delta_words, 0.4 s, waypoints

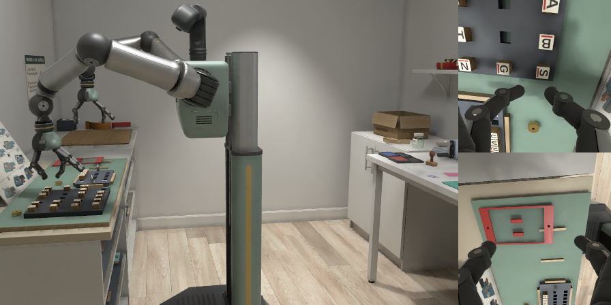R -630 252 2111, 0 100 1, 99 -1 17, 100, tips 0 -59 145, 23 101 130, 0 58 147, -23 102 129. L -603 368 1547, 7 100 0, -99 7 -16, 24, tips 0 22 145, 23 -103 129, 0 -20 146, -23 -99 132. Base. Camera 454, 0 19 98, 100 0 0

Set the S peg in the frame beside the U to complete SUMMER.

R right 0 cw 1 close 1t500499501i500501499m500500500r500500500 L left 6 down 32 near 15 tipaway 0 open 1t500500500i500500501m500501500r500497497 B500500500
